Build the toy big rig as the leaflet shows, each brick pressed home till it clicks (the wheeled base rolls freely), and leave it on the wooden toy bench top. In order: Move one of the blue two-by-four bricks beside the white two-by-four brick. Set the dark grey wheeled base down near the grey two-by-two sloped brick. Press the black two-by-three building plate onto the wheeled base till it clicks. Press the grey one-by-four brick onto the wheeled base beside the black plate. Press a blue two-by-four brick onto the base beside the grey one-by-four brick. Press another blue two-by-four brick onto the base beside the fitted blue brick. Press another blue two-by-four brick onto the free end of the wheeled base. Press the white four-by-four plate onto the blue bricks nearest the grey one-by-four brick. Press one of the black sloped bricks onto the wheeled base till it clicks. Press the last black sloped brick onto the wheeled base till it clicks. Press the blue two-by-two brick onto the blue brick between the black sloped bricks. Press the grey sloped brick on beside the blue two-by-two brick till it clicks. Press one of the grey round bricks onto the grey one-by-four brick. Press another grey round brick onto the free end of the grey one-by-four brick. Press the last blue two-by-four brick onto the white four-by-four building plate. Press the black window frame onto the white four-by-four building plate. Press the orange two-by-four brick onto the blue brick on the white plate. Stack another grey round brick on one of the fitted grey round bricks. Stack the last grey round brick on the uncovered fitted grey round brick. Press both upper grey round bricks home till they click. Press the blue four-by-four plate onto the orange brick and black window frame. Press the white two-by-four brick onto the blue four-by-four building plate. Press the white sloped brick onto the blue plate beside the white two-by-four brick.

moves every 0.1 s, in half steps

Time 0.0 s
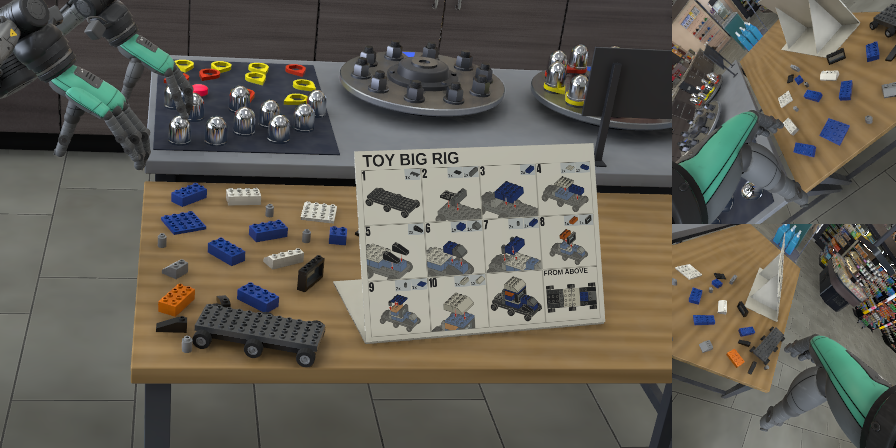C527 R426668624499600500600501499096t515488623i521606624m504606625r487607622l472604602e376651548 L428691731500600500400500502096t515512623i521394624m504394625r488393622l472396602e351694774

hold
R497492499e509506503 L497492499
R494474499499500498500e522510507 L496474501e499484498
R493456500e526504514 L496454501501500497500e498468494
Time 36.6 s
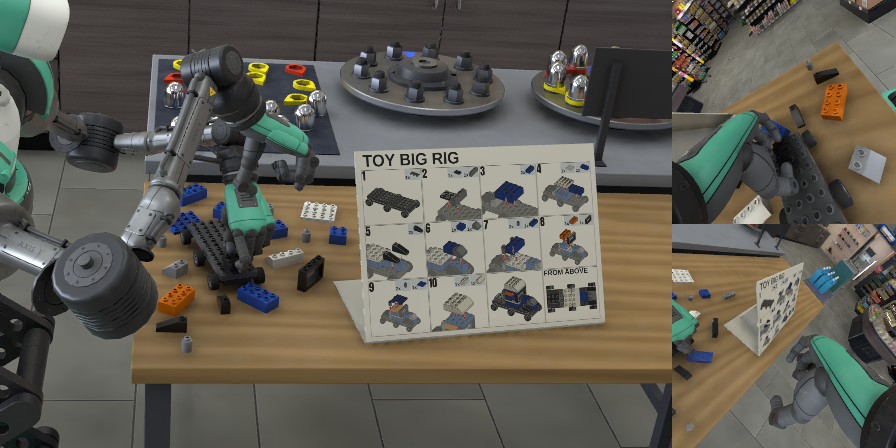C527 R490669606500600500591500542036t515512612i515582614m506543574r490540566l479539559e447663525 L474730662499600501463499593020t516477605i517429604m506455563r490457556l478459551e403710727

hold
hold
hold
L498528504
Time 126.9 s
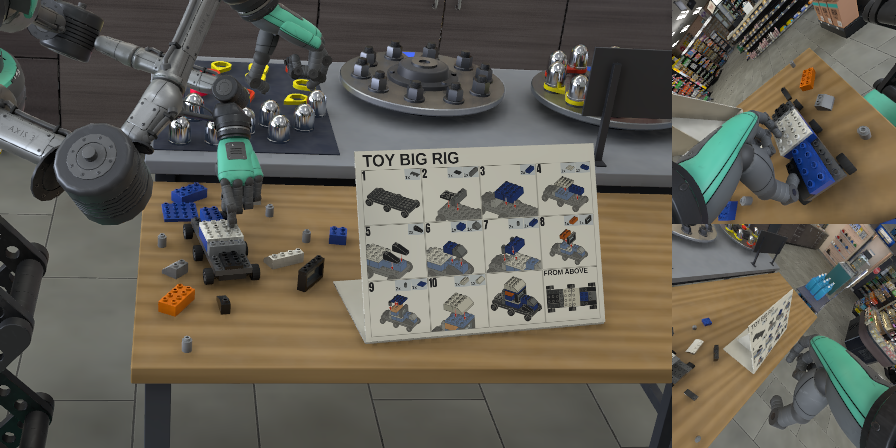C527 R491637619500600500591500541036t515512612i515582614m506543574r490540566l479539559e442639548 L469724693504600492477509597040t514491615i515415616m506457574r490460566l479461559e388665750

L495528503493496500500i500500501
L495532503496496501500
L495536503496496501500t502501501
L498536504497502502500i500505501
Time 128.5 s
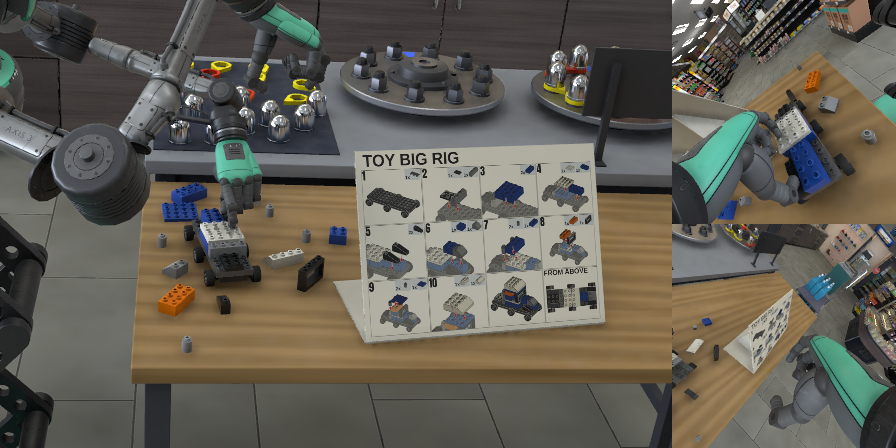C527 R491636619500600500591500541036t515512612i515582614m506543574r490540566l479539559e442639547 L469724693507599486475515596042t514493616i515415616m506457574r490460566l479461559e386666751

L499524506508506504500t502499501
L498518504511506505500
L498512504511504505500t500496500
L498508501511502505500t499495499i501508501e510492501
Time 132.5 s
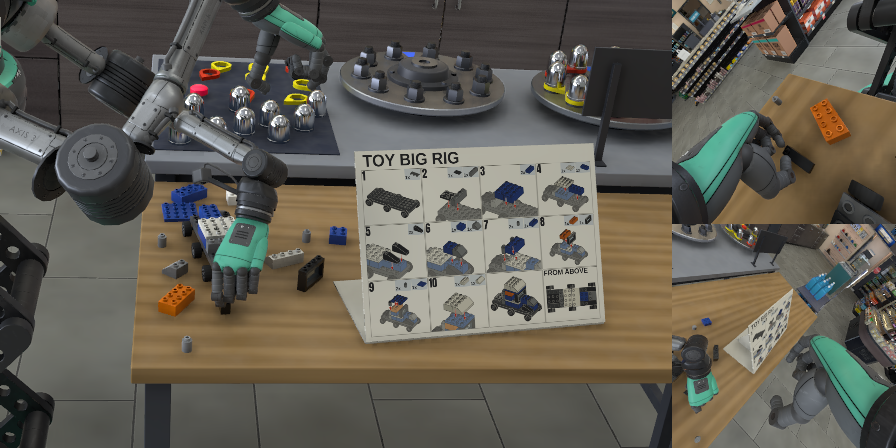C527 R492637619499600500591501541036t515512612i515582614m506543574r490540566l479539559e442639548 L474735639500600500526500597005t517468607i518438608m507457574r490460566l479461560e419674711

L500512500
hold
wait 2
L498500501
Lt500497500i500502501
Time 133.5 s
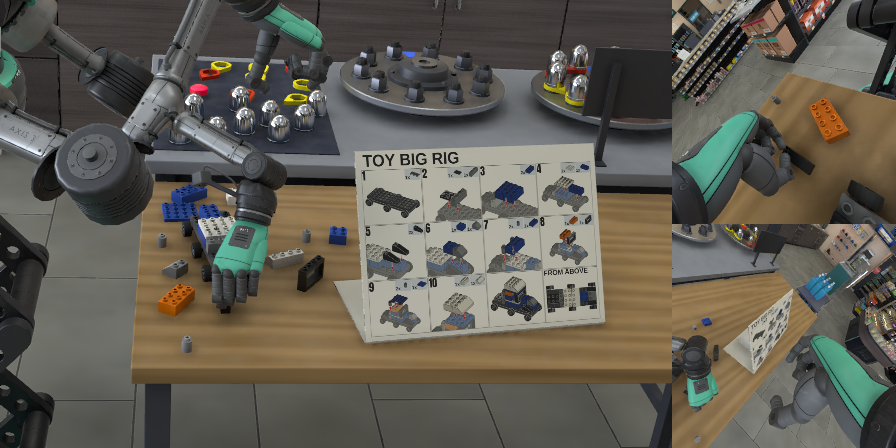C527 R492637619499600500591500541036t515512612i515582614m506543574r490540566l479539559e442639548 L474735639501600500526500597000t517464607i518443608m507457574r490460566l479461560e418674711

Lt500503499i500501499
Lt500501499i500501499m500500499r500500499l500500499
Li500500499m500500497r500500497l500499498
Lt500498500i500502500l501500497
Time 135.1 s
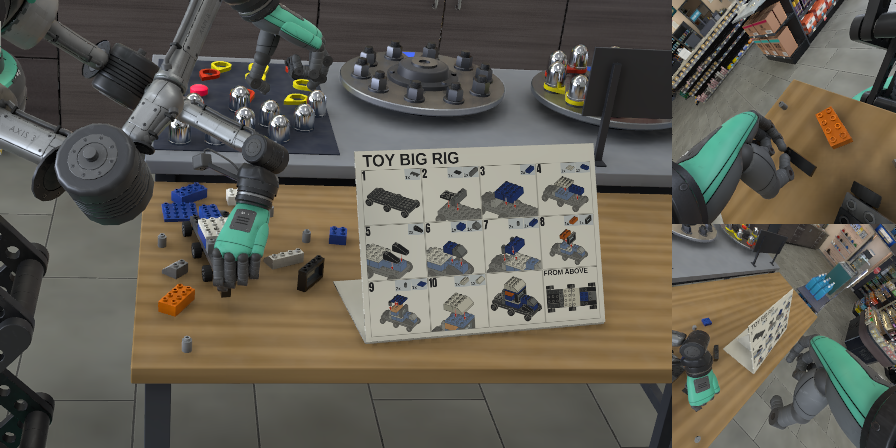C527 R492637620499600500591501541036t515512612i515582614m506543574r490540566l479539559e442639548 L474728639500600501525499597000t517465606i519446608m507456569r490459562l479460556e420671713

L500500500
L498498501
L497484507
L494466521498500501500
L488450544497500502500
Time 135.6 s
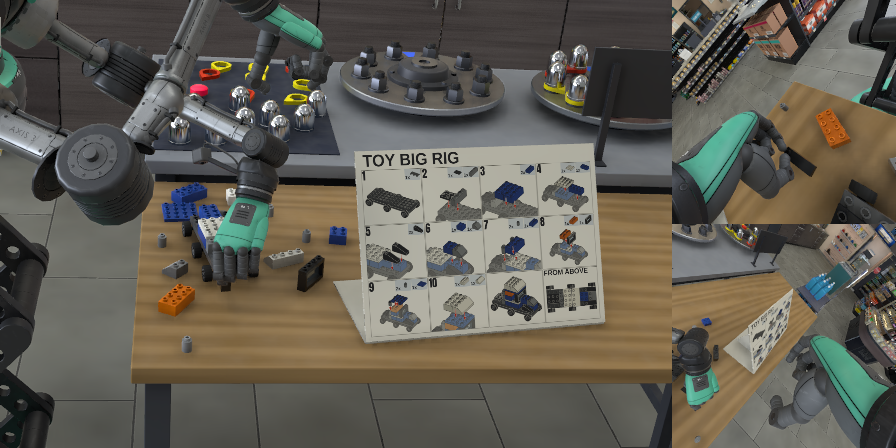C527 R492637619499600500591501541036t515512612i515582614m506543574r490540566l479539559e442639548 L474724641500600500525500597000t517465606i519446608m507456569r490459562l479460556e419671716

L480442567497498502500
L473448585498498504500
L469460598496498505500
L468474603496498505500
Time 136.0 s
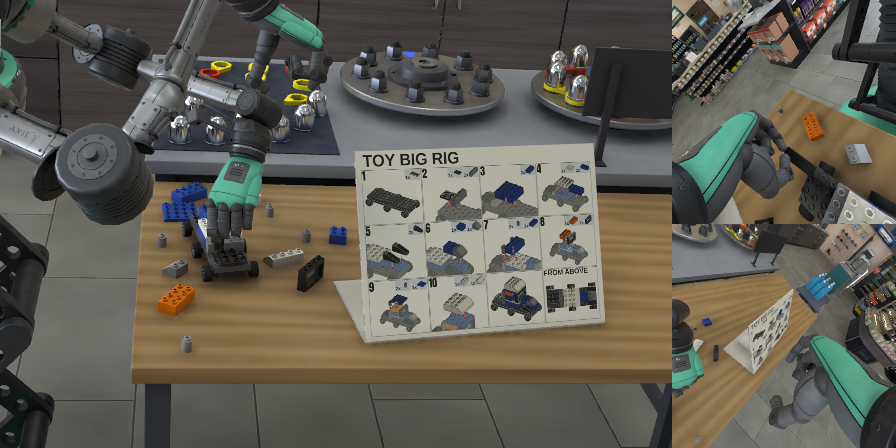C527 R492637620499600500591501541036t515512612i515582614m506543574r490540566l479539559e442639548 L468714657498600498524503597000t517465606i519446608m507456569r490459562l479460556e412668731

L467484606498498504500
L467496609499498506500e445478568
L467506609497498507500
L470518602496498505500
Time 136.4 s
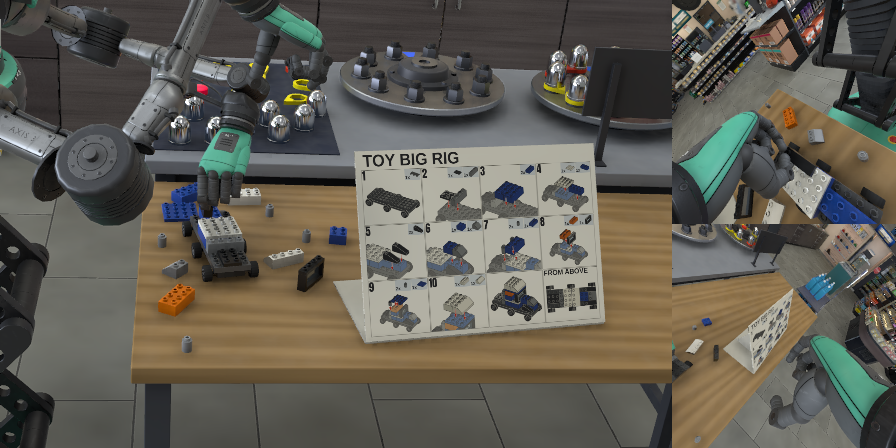C527 R492637619499600500591501541036t515512612i515582614m506543574r490540566l479539559e442639548 L461712679496600496522505597000t517465606i519446608m507456569r490459562l479460556e400664745

L472526591498498504500
L478528568
L487524542499500503500
L495516518
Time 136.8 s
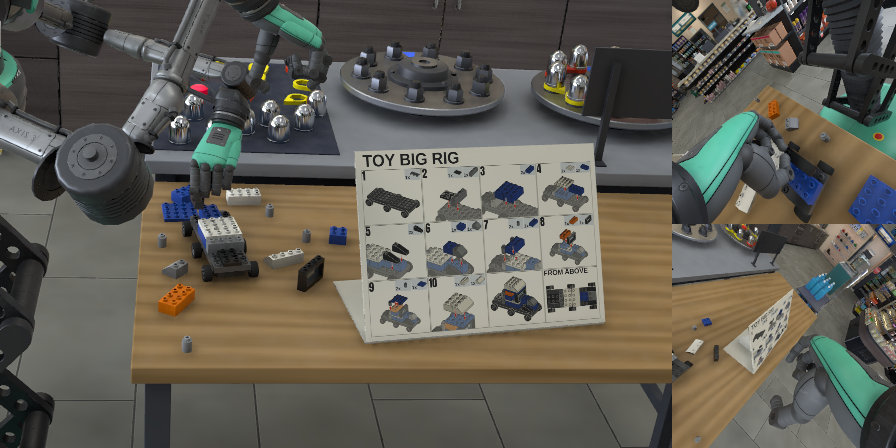C527 R492637620499600500591500541036t515512612i515582614m506543574r490540566l479539559e442639548 L456717694494600494521507597000t517465606i519446608m507456569r490459562l479460556e392663750

hold
hold
hold
L498508501500498500500
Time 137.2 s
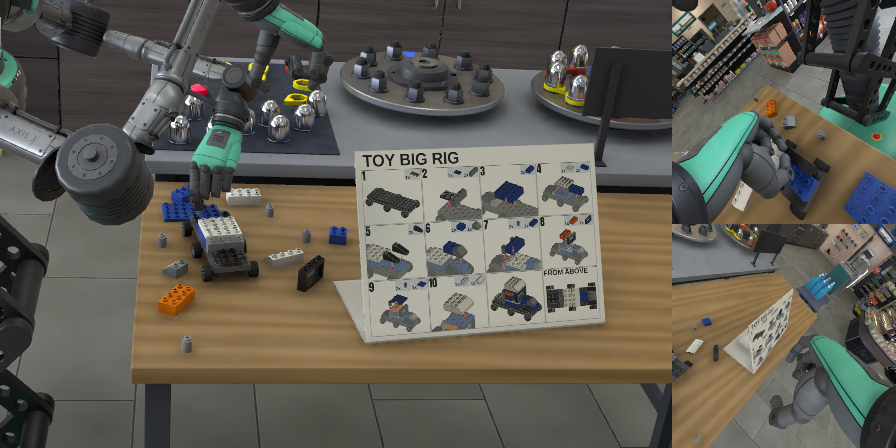C527 R492637620499600500591501541036t515512612i515582614m506543574r490540566l479539559e442639548 L456718695494600494521507597000t517465606i519446608m507456569r490459562l479460556e392663750

L498516501
L498524501
L499524498
L498522497
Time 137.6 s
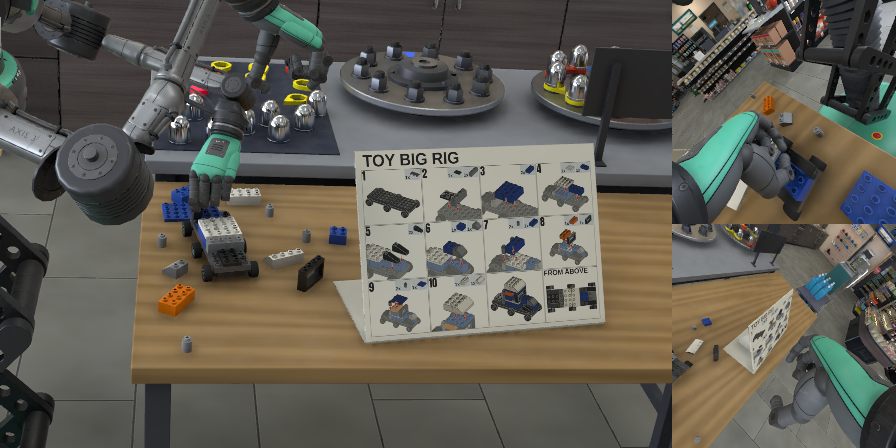C527 R492637620499600500591501541036t515512612i515582614m506543574r490540566l479539559e442639548 L456723695494600494520507598000t517465606i519446608m507456569r490459562l479460556e391664750

L499514498
L500508500
L504504502
hold
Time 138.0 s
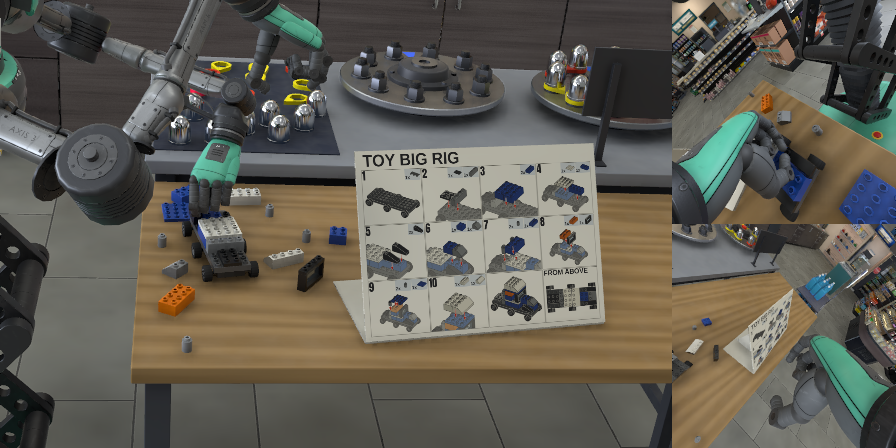C527 R492637620499600500591500541036t515512612i515582614m506543574r490540566l479539559e442639548 L456725695494600494520507598000t517465606i519446608m507456569r490459562l479460556e392665749

L503500501
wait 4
L500500500
L500502500
L500504500
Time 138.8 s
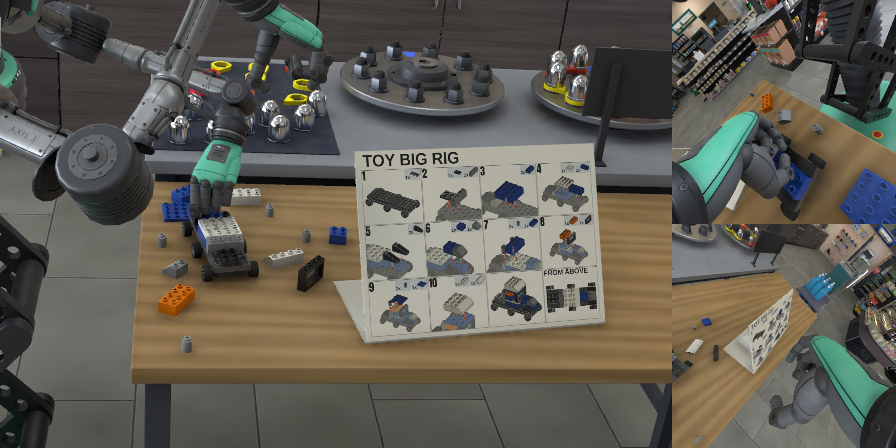C527 R492637620499600500591501541036t515512612i515582614m506543574r490540566l479539559e442639548 L457726695494600494520507598000t517465606i519446608m507456569r490459562l479460556e392665749

L500504500
hold
L500502500
Lt501499500i500502499
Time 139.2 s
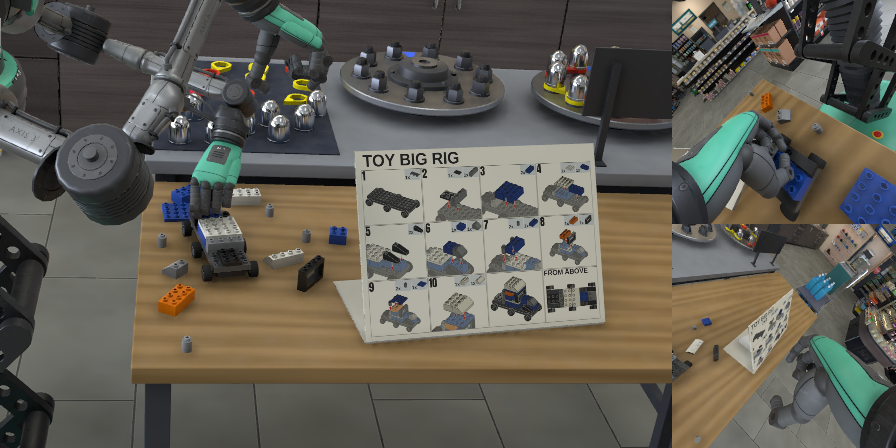C527 R492637620499600500591501541036t515512612i515582614m506543574r490540566l479539559e442639548 L457726695494600494520507598000t517463606i519447607m507456569r490459562l479460556e392665749

hold
Lt500499500i500501500
Lt500498501i500501501m499500505r500501504l500501504
Lt500496500i500501501
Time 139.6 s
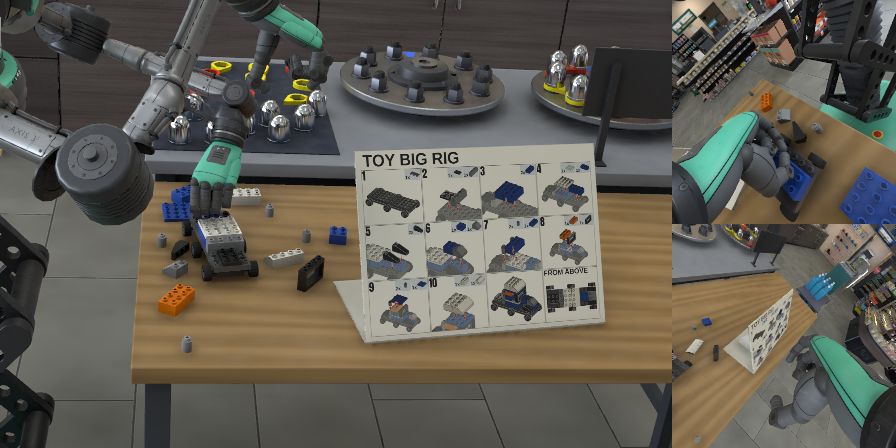C527 R492637620499600500591501541036t515512612i515582614m506543574r490540566l479539559e442639548 L457726695494600494520507598000t518462606i519448608m506457571r491460564l479461557e392666749

L500500500t500495500
L500502500t500498500
Lt500499499i500503499m500499500r500500499l500500499
Lt500499498m500500498r500500498l500499498
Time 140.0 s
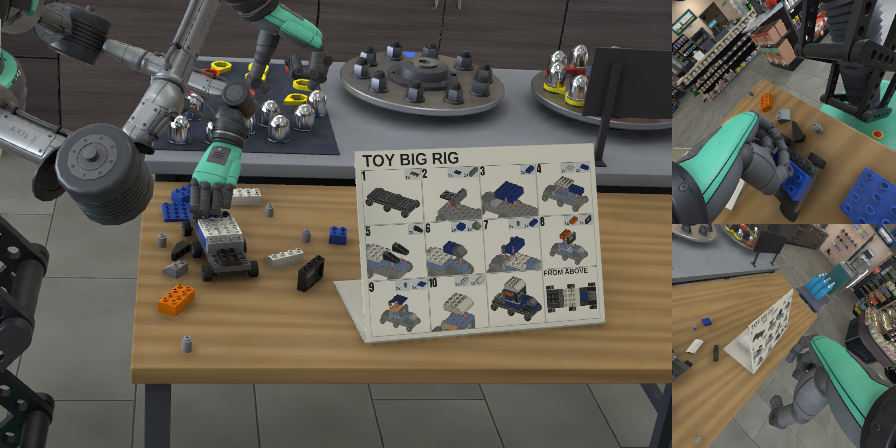C527 R492637619499600500591500541036t515512612i515582614m506543574r490540566l479539559e442639548 L457726695494600494521507598000t518460607i519448608m506457573r491460565l479461559e392666749

Lm500500497r500500497
Lt500498499l501499498
L500500500m500500498r499499498l501500498
hold
Ll500500499
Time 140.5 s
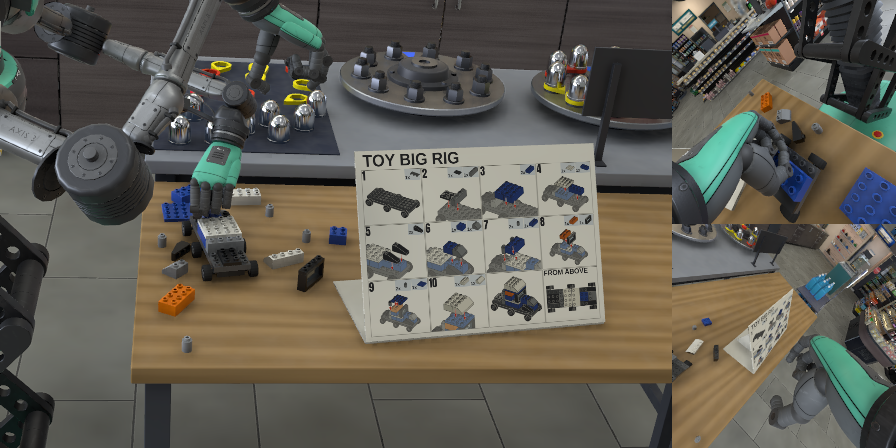C527 R492637620499600500591501541036t515512612i515582614m506543574r490540566l479539559e442639548 L457726695494600494521507598000t517460606i519449608m506457570r490459562l479460556e392666749

L500498500t500500499i500500499
Lt500503500i499495500m500500502r500500502l500500502
Lt500506500i499491500r500501503l500501503
L500498500t500506500i499491500m500500502
Lt500506501m500500502r500500502l500500502
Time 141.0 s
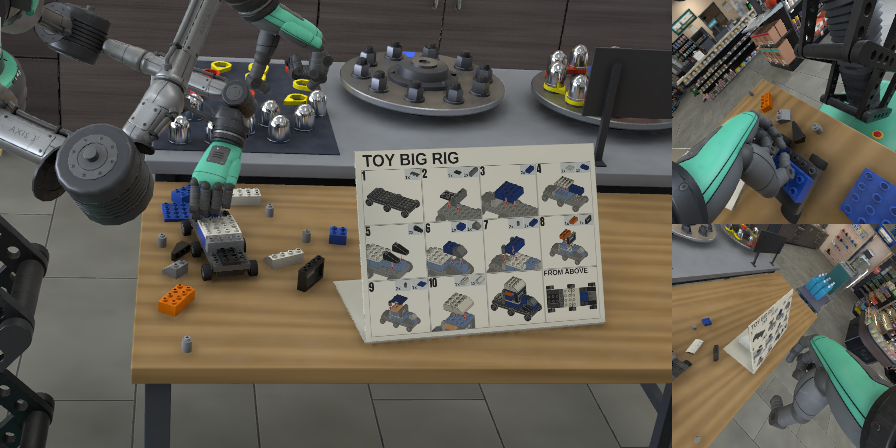C527 R492637620499600500591501541036t515512612i515582614m506543574r490540566l479539559e442639548 L457726695494600494520507598000t518464606i518441608m506457572r490460565l478461559e392666749

Lt500505501m500500502r500500502
Lt500502501m500500502r500500501
hold
hold
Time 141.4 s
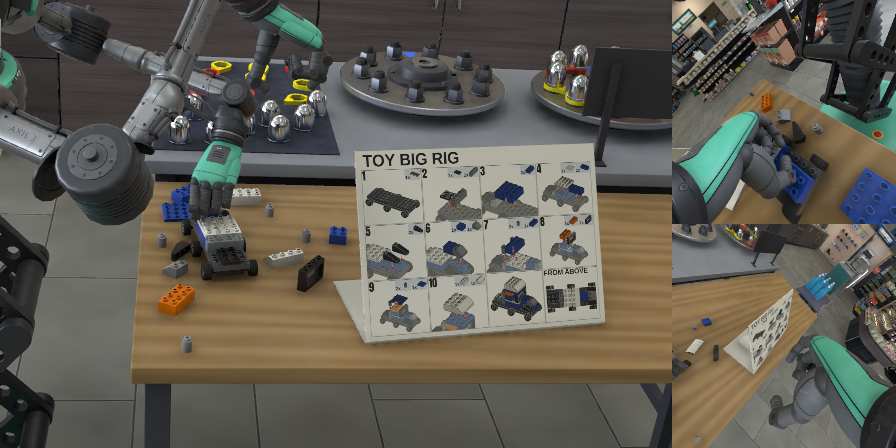C527 R492637619499600500591500541036t515512612i515582614m506543574r490540566l479539559e442639548 L457726695494600494520507598005t518468606i518439608m506457574r490460566l478461560e392665749

L500492500t500505501i500497500
L500484500500498500500t499511501i499491500
L500480500500490500500t499514501i498486500
L499482498499480498500t497515503i497483504
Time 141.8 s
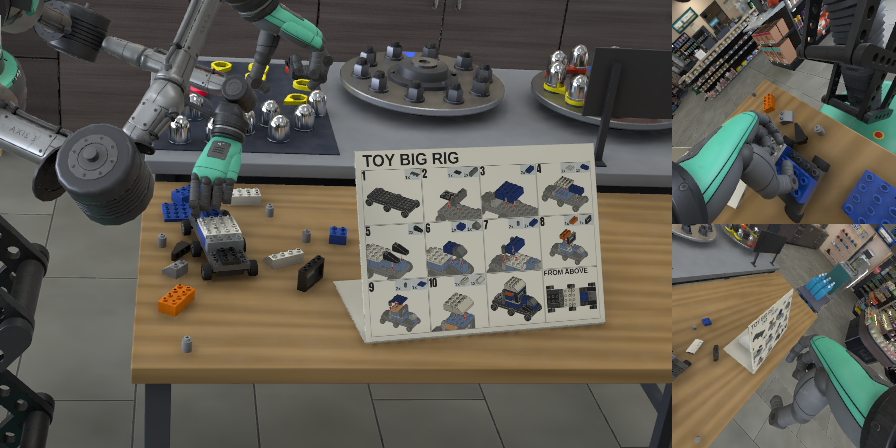C527 R492637620499600500591501541036t515512612i515582614m506543574r490540566l479539559e442639548 L457723695494600494518507598018t517477607i517431608m506457574r490460566l478461560e391664750

L498484497501476497500t497513507i498485508
L499484496501474497500
L502484496502476499500
L502486496502476499500t500502502
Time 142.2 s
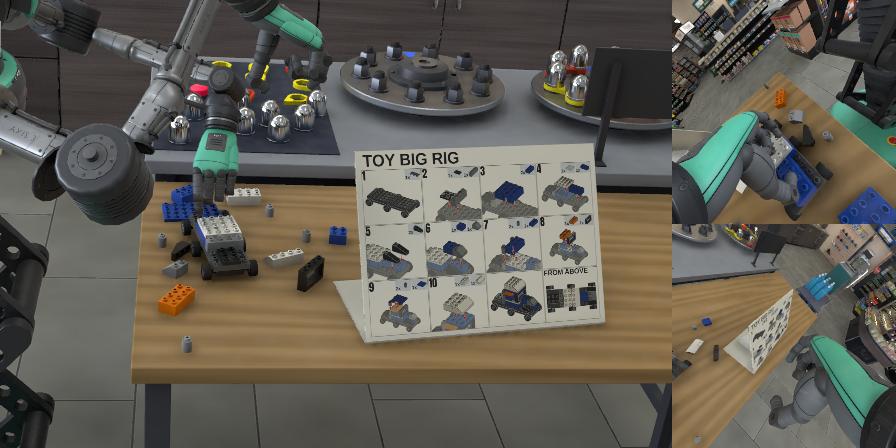C527 R492637620499600500591501541036t515512612i515582614m506543574r490540566l479539559e442639548 L457720694497600494500506600038t514489614i515416616m506457574r490460566l478461560e386662753

L501486494501474497500i500500501
L500486493499474498500t501501501
L501488494501476497500
L501490494501476497500
